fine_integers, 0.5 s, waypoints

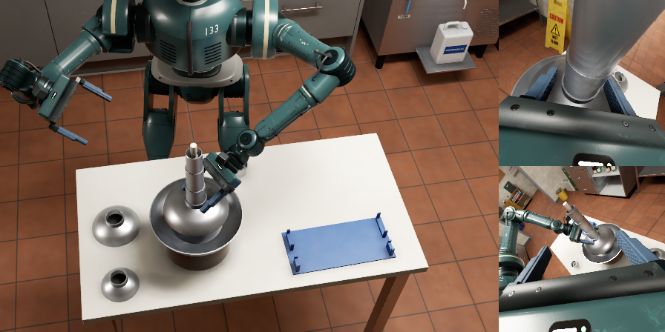R 516 -198 1236, 23 88 -42, 84 -40 -38, 110. L 553 38 974, 53 -68 -50, -79 -61 0, 78. Base. Camera 1576 140 2470, -60 2 -80, -2 100 4
51603,-19837,123556,-19152,-9096,-8742,11000,55325,3811,97374,21516,-10599,12373,7844,0,0,0

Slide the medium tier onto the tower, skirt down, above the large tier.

50978,-20612,119746,-19312,-9162,-8945,8500,53015,6882,98231,21487,-10436,12350,11000,-27,11,1
